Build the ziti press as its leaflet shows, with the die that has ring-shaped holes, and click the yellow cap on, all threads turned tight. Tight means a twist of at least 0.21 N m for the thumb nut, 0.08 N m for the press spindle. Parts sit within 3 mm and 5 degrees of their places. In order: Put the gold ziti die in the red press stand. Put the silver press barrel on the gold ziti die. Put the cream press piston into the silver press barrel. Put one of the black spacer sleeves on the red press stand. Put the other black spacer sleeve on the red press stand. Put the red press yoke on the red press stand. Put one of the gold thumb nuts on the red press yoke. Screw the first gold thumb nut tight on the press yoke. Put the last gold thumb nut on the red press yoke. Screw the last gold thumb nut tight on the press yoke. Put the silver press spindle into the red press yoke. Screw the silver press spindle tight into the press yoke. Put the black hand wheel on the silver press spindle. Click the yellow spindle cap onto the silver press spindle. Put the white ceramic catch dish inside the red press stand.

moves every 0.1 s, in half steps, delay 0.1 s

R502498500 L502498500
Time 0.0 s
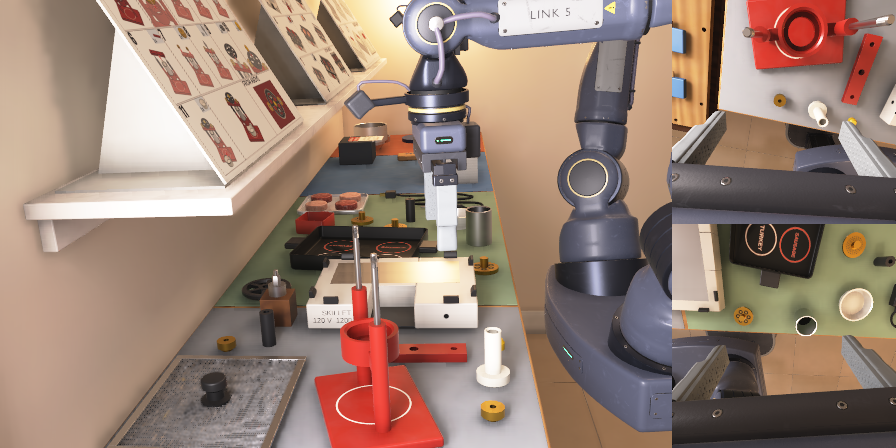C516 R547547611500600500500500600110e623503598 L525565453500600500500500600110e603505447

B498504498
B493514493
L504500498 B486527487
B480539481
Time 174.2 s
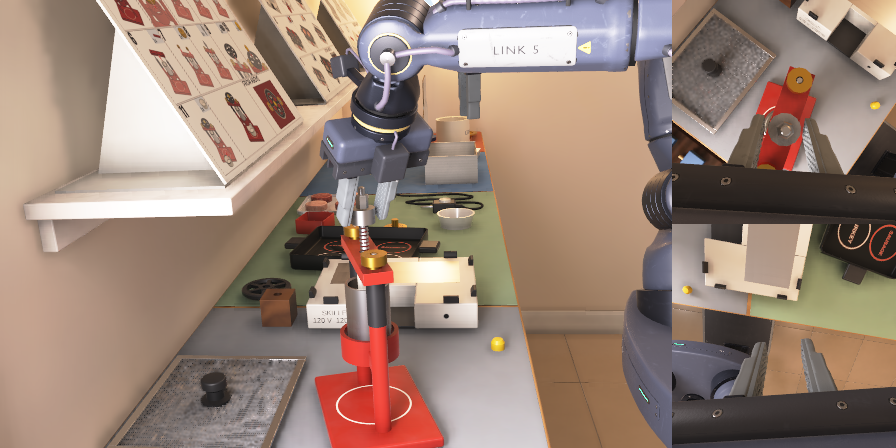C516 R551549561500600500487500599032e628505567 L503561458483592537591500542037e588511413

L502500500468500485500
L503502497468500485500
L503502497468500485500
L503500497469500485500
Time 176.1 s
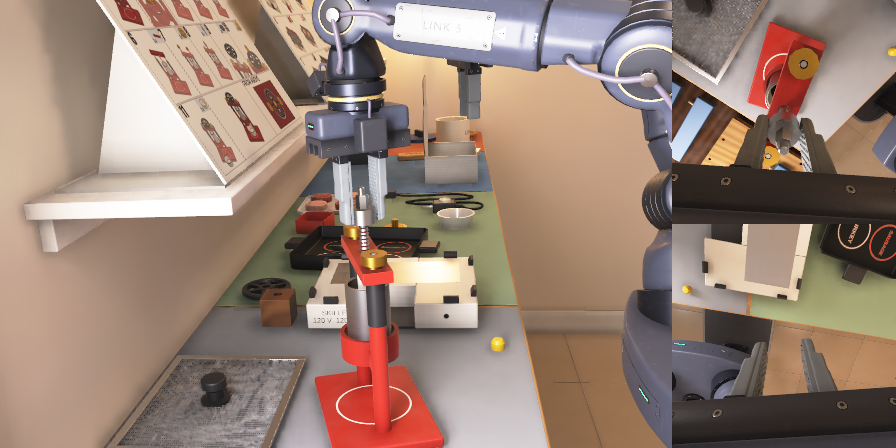C516 R551549561500600500487500599032e628505567 L503561458500600500595500531029e574515426

L502500500500598500500
L502500500500602500500
L502500500500602500500
L502500500500600500500
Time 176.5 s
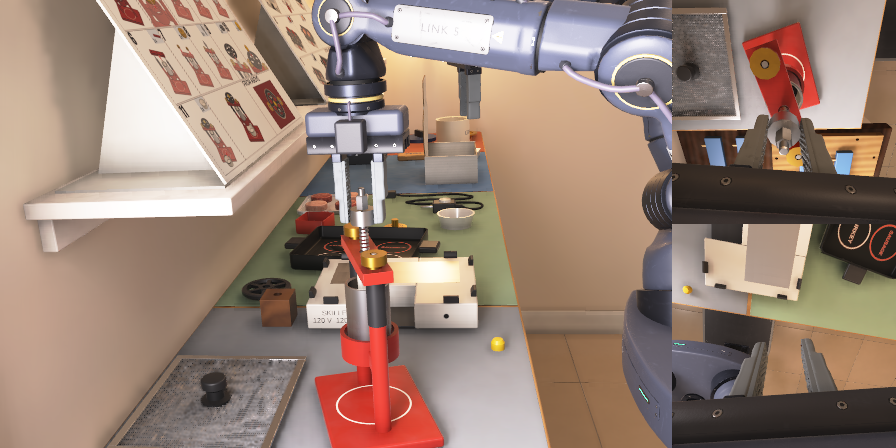C516 R551549561500600500487500599032e628505567 L503562458500600500591500459029e573516424

L502500500500600500500
L502500500500602500500
L500500500500602500500
L500500500500602500500
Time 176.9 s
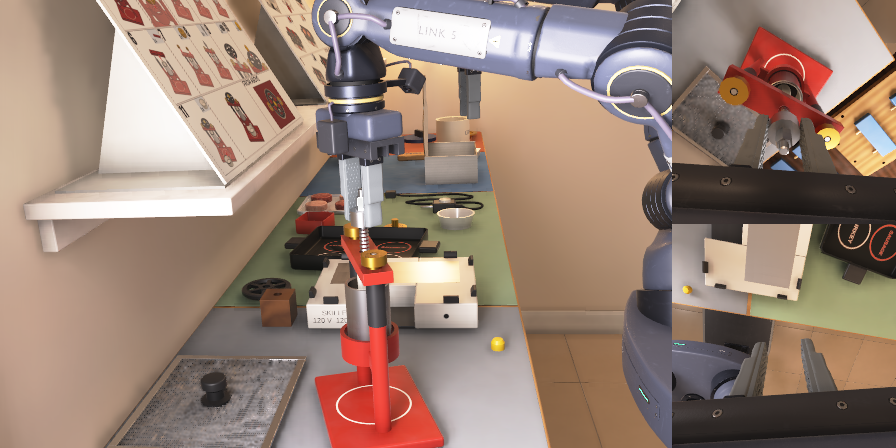C516 R551549561500600500487500599032e628505567 L503562458500600500539500408029e571518422

L500500500500600500500e488514484
L500500500500594500500
L500500500500560502500
L500500500500524502500
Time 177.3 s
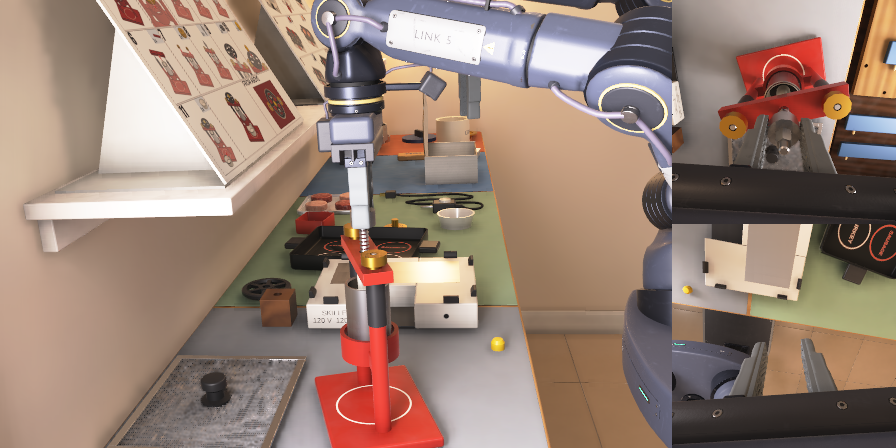C516 R551549561500600500487500599032e628505567 L503562458500600500478500402029e569520419

hold
hold
L502498500500500500500
hold
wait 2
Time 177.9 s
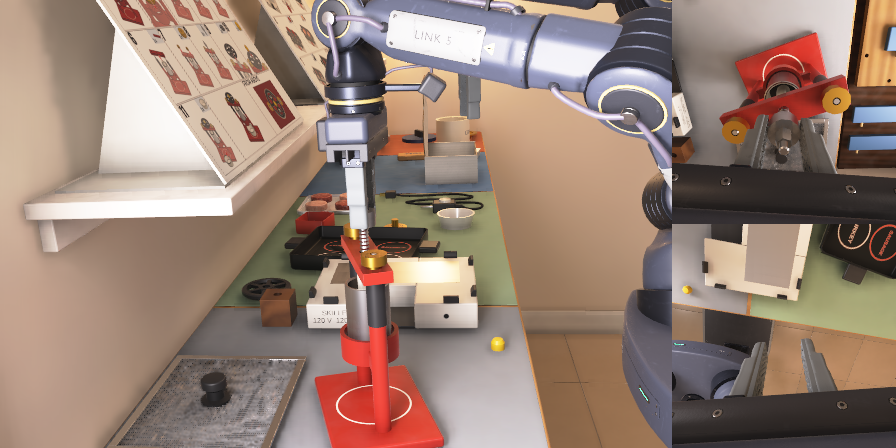C516 R551549561500600500487500599032e628505567 L503562458500600500475500403029e569520419

L502498500500500500500
hold
hold
hold
L502498500500500500510
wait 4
L502500500500470500500
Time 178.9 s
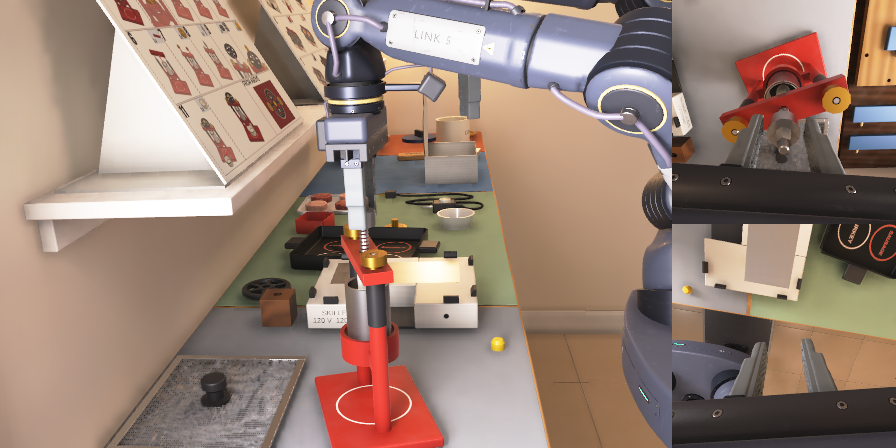C516 R551549561500600500487500599032e628505567 L503562458500600500475500403039e569520419

L502500500500424500500
L502498500500396500500
L502498500500390502500
L502498500500392502500
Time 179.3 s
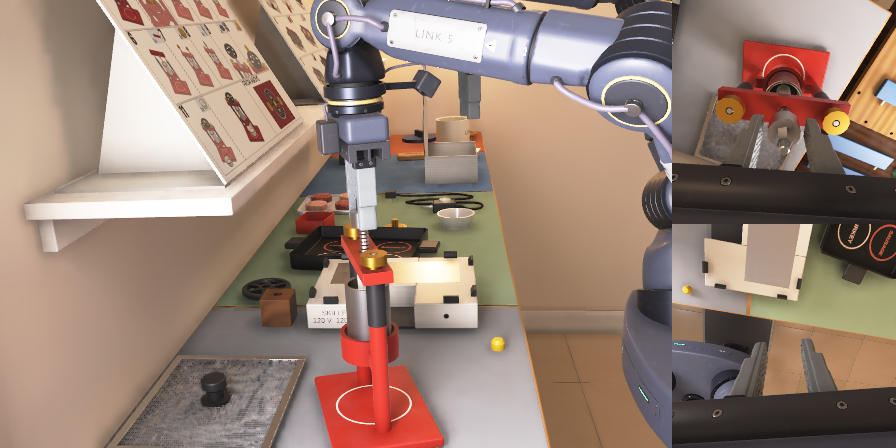C516 R551549561500600500487500599032e628505567 L503562458500600500540500408039e571518421

L502498500500392500500
L502500500500388500500
L502500500500390500500
L502498500500390500500
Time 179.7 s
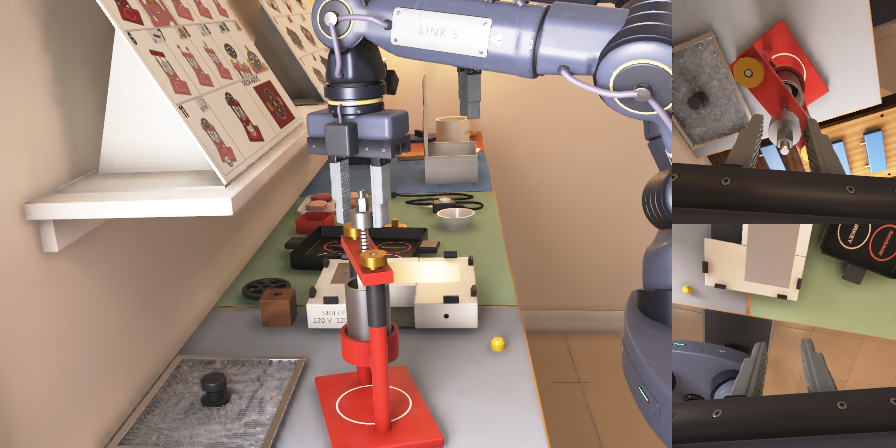C516 R551549561500600500487500599032e628505567 L503562458500600500594500466039e573516423

L502498500500392500500
L502498500500390500500
L502498500500388500500
L502498500500390500500
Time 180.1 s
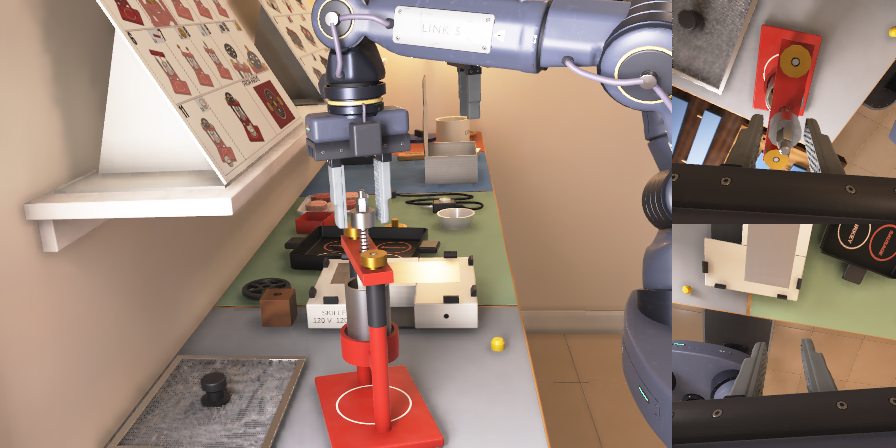C516 R551549561500600500487500599032e628505567 L503562458500600500590500544039e574514426

L504498499500390500500
L504498499500390500500
L502498500500390500500
L501500498500390500500
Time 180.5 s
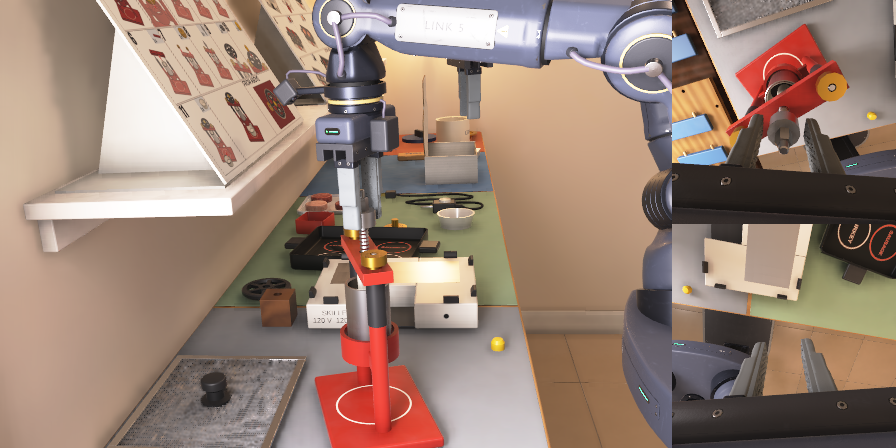C516 R551549561500600500487500599032e628505567 L503562458500600500530500595039e575513429

L502500500500390502500
L502498500500388502500
L502498500502388500500
L502498500502388500500
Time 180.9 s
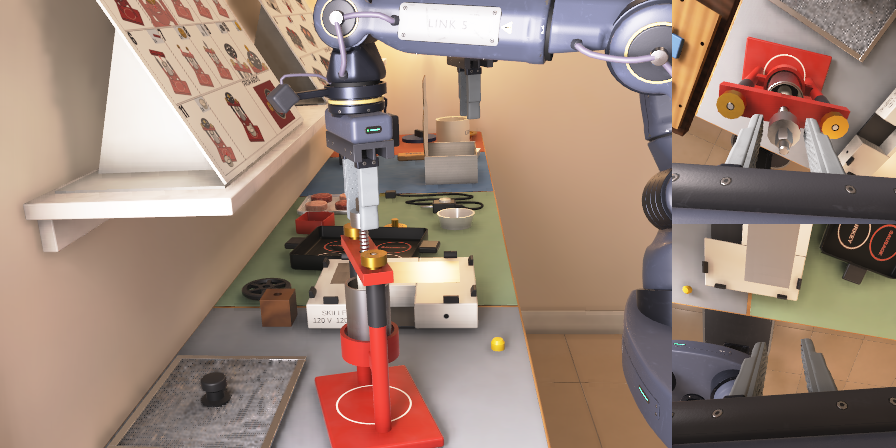C516 R551549561500600500487500599032e628505567 L503562458500600500452500588039e577512432

L502500500500388500500
L502498500500390500500e502498510
L502498500500390500500
L501498498500388500500
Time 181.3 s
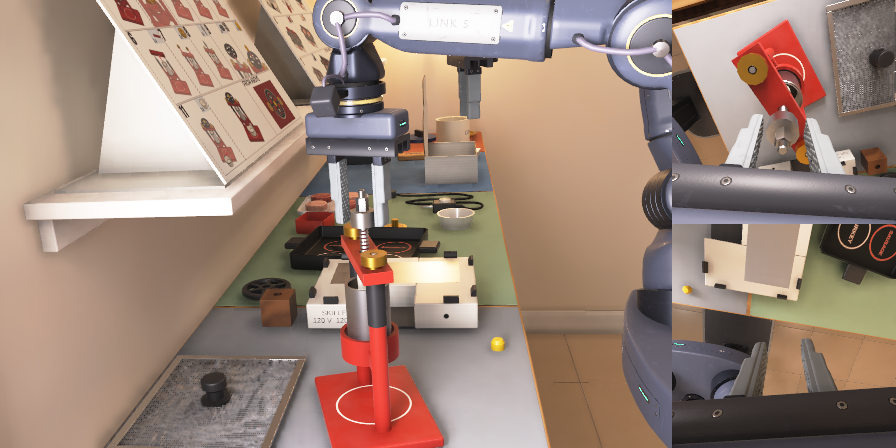C516 R551549561500600500487500599032e628505567 L503562458500600500403500525039e578511435

L502500500500390500500
L504498499500392500500
L504498499500390500500
L502498500500388500500
